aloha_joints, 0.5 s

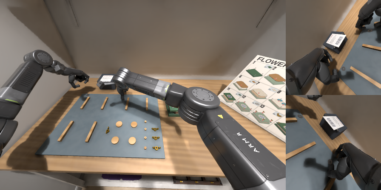R joints 100 -6 -87 57 60 -65 50, 647 139 27, 2 1 -100, 95 32 2, 17, tips 17 24 107, 17 69 108, 6 44 74, -10 40 66, -21 39 60. L joints 89 44 -47 55 80 -78 -28, 678 384 88, 1 -1 -100, -85 52 -2, 17, tips 17 -25 106, 17 -69 108, 6 -43 75, -10 -40 66, -21 -39 60. Torso joints 167. Base. Head 0 30. Camera 181 3 434, 76 0 -65, 0 -100 0
[1.556, 0.774, -0.826, 0.958, 1.389, -1.367, -0.486, 0.17, 0.017, -0.025, 0.106, 0.017, -0.069, 0.108, 0.006, -0.043, 0.075, -0.010, -0.040, 0.066, -0.021, -0.039, 0.060, 1.746, -0.099, -1.524, 0.990, 1.042, -1.134, 0.864, 0.18, 0.017, 0.024, 0.107, 0.017, 0.069, 0.108, 0.006, 0.044, 0.074, -0.010, 0.040, 0.066, -0.021, 0.039, 0.060, 0.167, 0.000, 0.000, 0.000, 0.001, 0.517]

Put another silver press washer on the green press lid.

[1.557, 0.774, -0.826, 0.958, 1.389, -1.368, -0.486, 0.17, 0.017, -0.025, 0.107, 0.017, -0.069, 0.108, 0.006, -0.043, 0.075, -0.010, -0.040, 0.066, -0.021, -0.039, 0.060, 1.725, -0.094, -1.532, 0.990, 1.027, -1.117, 0.867, 0.18, 0.017, 0.024, 0.107, 0.017, 0.069, 0.108, 0.006, 0.043, 0.074, -0.010, 0.040, 0.066, -0.021, 0.039, 0.060, 0.167, 0.000, 0.000, 0.000, 0.001, 0.517]
